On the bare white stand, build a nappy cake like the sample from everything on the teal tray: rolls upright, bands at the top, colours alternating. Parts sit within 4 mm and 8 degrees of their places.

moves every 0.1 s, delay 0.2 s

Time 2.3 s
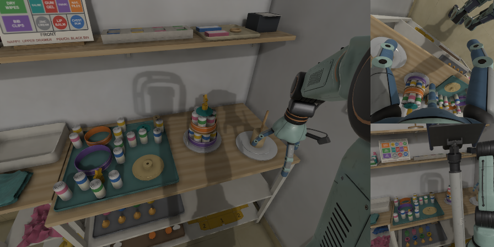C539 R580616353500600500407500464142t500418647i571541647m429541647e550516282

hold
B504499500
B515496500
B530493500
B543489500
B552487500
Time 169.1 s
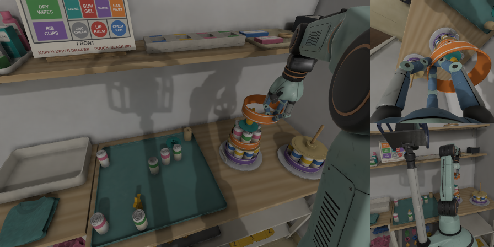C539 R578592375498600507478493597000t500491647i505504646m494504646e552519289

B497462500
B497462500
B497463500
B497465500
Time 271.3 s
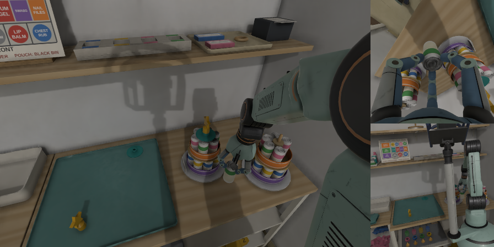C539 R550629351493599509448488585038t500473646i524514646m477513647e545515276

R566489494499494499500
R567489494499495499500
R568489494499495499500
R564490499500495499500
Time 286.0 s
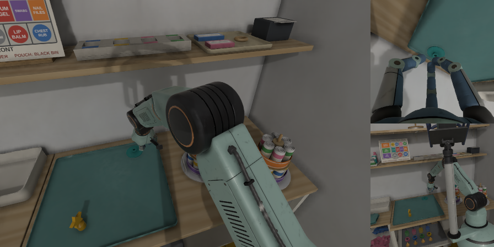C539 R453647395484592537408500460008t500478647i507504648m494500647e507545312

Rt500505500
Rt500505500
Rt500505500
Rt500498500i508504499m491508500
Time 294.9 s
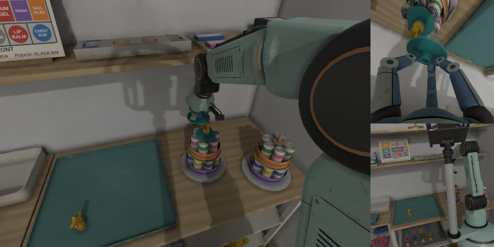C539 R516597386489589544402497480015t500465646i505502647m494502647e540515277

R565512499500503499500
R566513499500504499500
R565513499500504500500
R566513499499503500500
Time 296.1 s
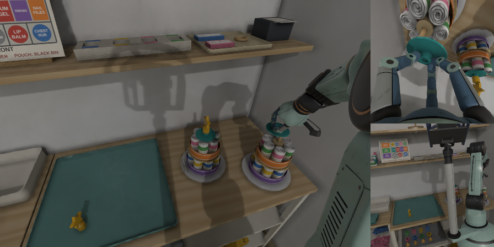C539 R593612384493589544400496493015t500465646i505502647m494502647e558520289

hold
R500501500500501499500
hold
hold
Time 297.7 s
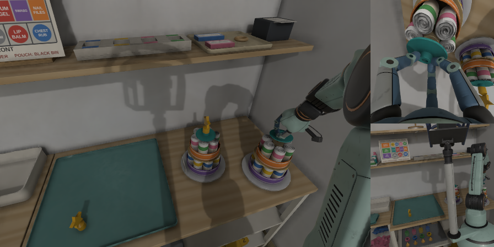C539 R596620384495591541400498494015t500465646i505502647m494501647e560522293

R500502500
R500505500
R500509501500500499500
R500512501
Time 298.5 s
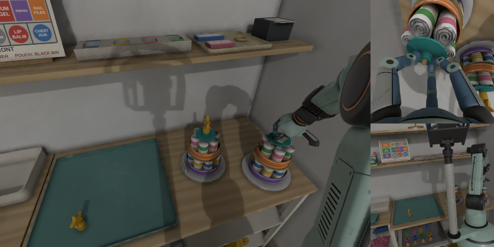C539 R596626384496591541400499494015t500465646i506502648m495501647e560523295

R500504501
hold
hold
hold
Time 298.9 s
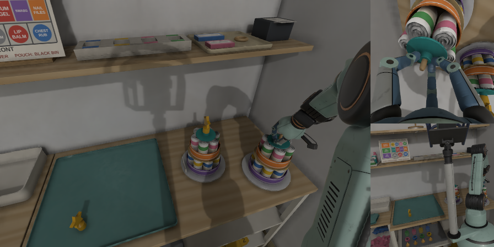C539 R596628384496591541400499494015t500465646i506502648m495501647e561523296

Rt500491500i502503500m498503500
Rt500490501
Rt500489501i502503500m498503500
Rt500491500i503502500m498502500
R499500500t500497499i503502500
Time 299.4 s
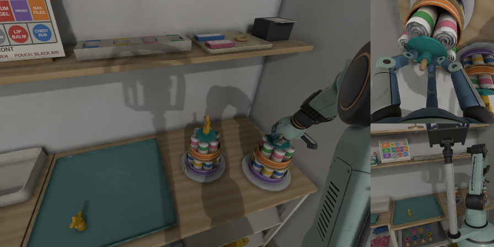C539 R596628384496591541400499494025t500455647i507504647m492504647e561524296

Rt500500499i503502500m500501499
Rt500502500i503502500
Ri502502500
hold
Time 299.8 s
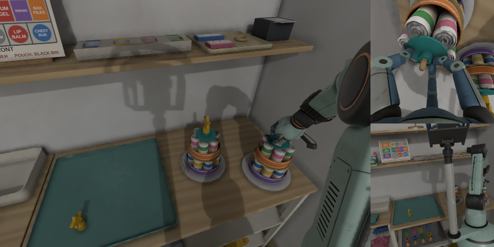C539 R596628384496591541400499494029t500453647i510506646m492505646e561524296

Ri500501501
Ri499500501
Ri497498500
Ri497497500
Ri499498500
Ri501500500
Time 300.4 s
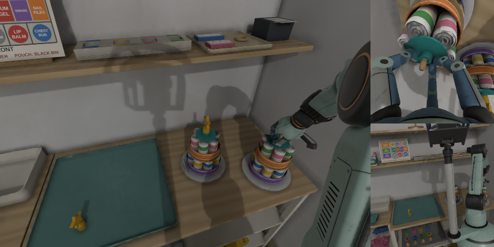C539 R596628384496591541400499494028t500453647i508505647m492505646e561523296

R501496498
R501490495
R501483492
R501478489
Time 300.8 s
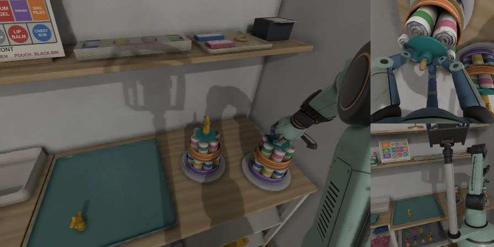C539 R596627384496591541400499494028t500453647i508504647m492505647e560523295

R501480491
R501487494
R501494497
hold
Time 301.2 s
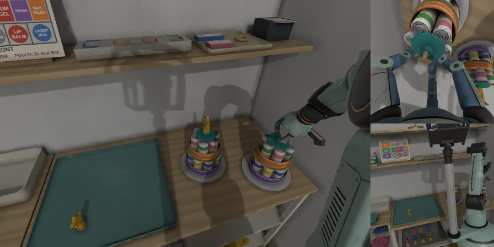C539 R596618380496591542400499494028t500453647i508504647m492505647e558520289

hold
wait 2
R497499500499501500500t500518500i517510500m483509500
R492498498
R482498495
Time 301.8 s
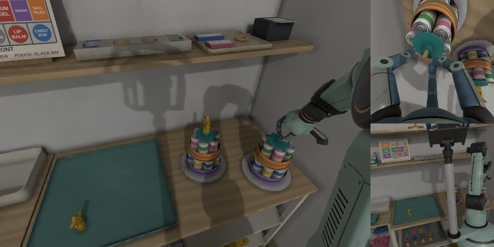C539 R596618379496591541400499494028t500454647i509505647m491505647e558520289

R472500492499500499500
R460503488497501500500
R450505485496502500500
R442507483496501500500
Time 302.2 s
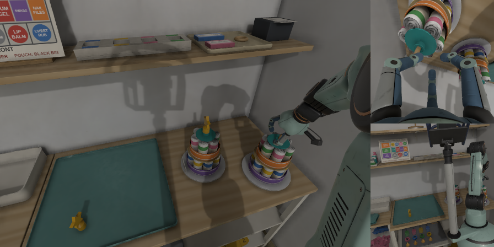C539 R587617377498592540400499495041t500471647i525514647m475514647e552517284

R438509482496501500500
R437510482496502500500
R438510482496502501500
R437510482496501501500
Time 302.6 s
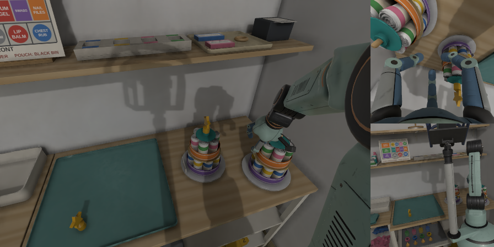C539 R562621369499594534400500498042t500471647i525514647m475514647e545515276

R437510482496501501500
R437511482496501501500
R437511482495502501500
R438511482495502501500
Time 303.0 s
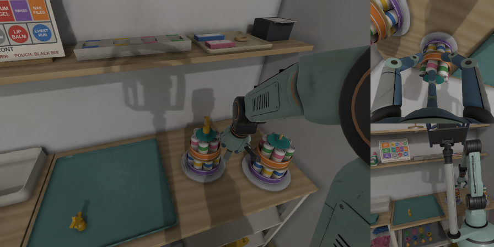C539 R534625361500596529400500500042t500471647i525514647m475514647e541514274

R437511482496501501500
R437510482496501501500
R437510482495502501500
R437511482495502501500
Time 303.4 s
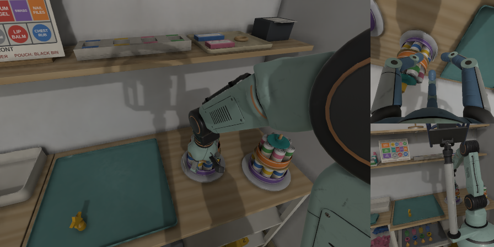C539 R508630353501597524400500502042t500471647i525514647m475514647e535516278

R437511482495502501500
R438511482495502501500
R437511481496501501500
R437511482496501501500
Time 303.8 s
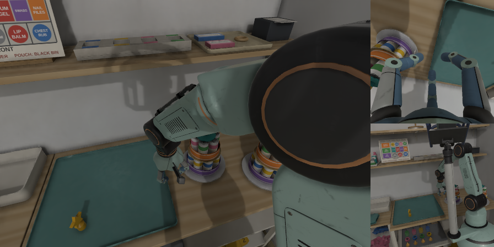C539 R481634345502598517400501506042t500471647i525514647m475514647e524520284

R437511482495502502500
R437512482495502502500
R438511482496501501500
R438511482496501501500
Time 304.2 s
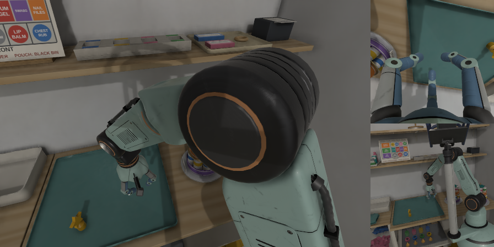C539 R453639337501599512400500508042t500471647i525514647m475514647e508528288

R438511483495502501500
R438511483495502501500
R440512483496501501500
R446513484497501501500
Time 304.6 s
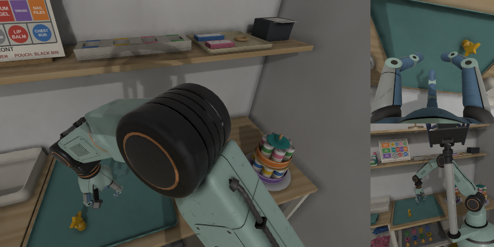C539 R426643330502600505401501511042t500471647i525514647m475514647e490541290

R455514487497501502500
R466514490
R477513493498501501500
R487510497
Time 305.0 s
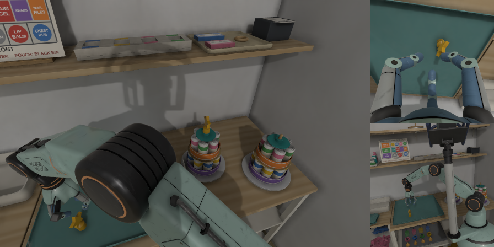C539 R404649323501600501401501512042t500471647i525514647m475514647e477556290

R495507500
R499504500
hold
hold
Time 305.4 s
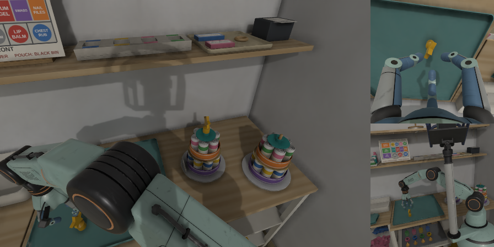C539 R399653322501600499401501513042t500471647i525514647m475514647e474561290

hold
hold
R500503500
R501508500
R501514500501500500500
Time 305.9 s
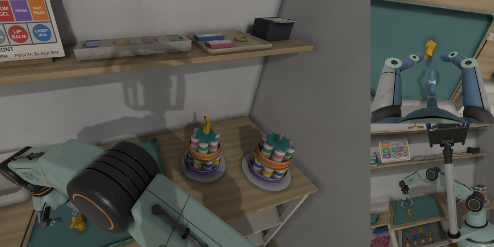C539 R399653322500600499401500513042t500471647i525514647m475514647e474561290

R500519500
R500522499
R500521500
R500516500
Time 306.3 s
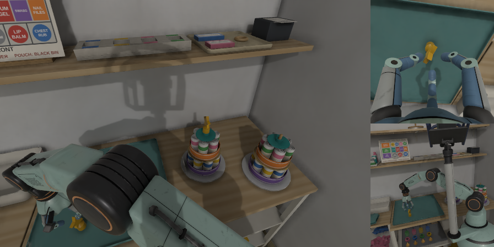C539 R399661321500600500401500513042t500471647i525514647m475514647e472564290

R500510500
R501505500
hold
hold
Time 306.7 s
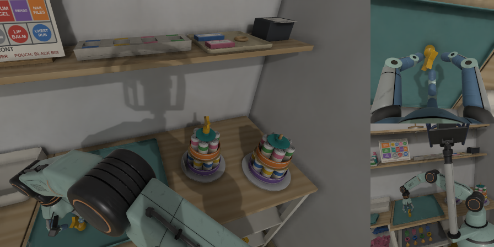C539 R400666321500600500401500513042t500471647i525514647m475514647e471566291

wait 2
Rt500505500i495497500m504498500
hold
Rt500505500i495497500m504498500
Rt500505500i495497500m504498500
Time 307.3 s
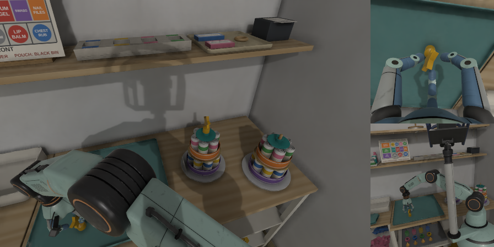C539 R400666321500600500401500513035t500475647i522513647m477513647e471566291

Rt500505500i495497500m504498500
Rt500505500i495497500m504498500
Rt500505500i495497500m504497500
Rt500505500i495497500m504497500
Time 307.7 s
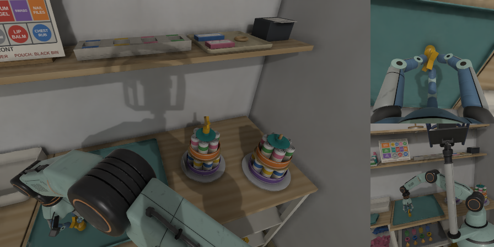C539 R400666321500600500401500513024t500481647i517509647m482511647e471566291

Rt500503500i495497500m504497500
Rt500500499i499500499m505497499
Rt500500499m505497499
Rm505497500
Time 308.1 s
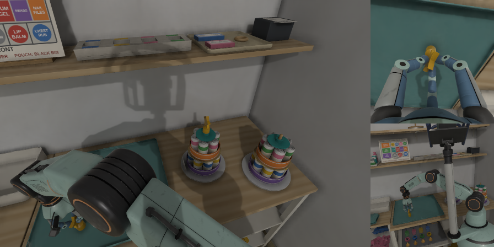C539 R400666321500600500401500513017t500483647i513508648m486508647e471566291

Rt500504498i496497498m503498498
Rt500511496i488492494m509494494
Rt500517492i481488488m516490488
Rt500518491i481488487m518488487
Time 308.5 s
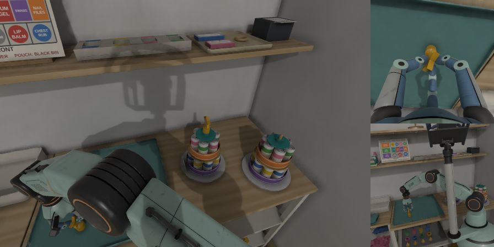C539 R400666321500600500401500513011t500483647i510507645m491507645e471566291

Rm515489489
hold
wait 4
R500496500
R502491501
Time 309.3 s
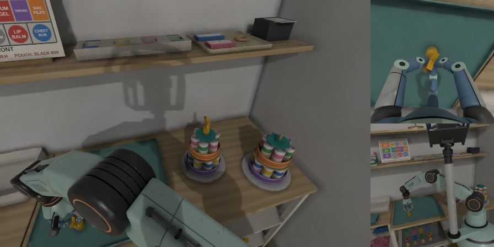C539 R400666321500600500401500513006t500484646i505507644m494507643e471566291

R508487503500499500500
R517483505
R528479509500498500500
R538477512
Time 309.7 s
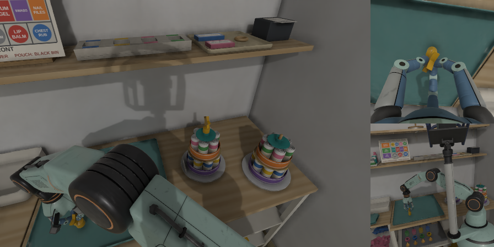C539 R403661323500600500401500512006t500484646i505507644m494507643e475561291

R548479515499497499500
R555481518499496498500
R558482520500496499500
R560482520500497499500
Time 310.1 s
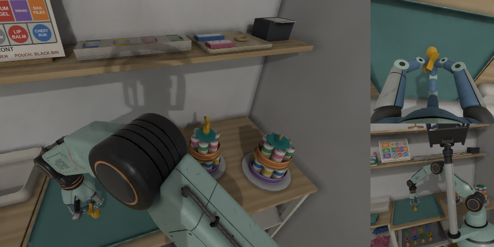C539 R423652329500600500400500507006t500484646i505507644m494507643e488545293

R560482519500497498500
R561482520500496498500
R561482520500496498500
R560482520500496498500
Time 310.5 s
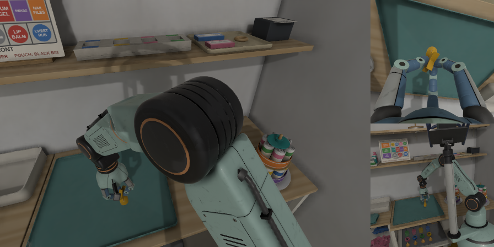C539 R449644337501600500400501502006t500484646i505507644m494507643e505532293

R560482520500496498500
R561483520500497498500
R560483520500497498500
R559482520500496498500
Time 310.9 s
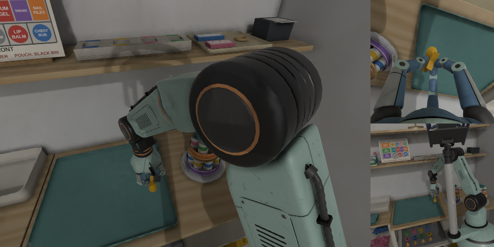C539 R476636345502600500400502497006t500484646i505507644m494507643e520524291

R560482520500496498500
R560482520500497498500
R560482520500497499500
R561482521500496498500
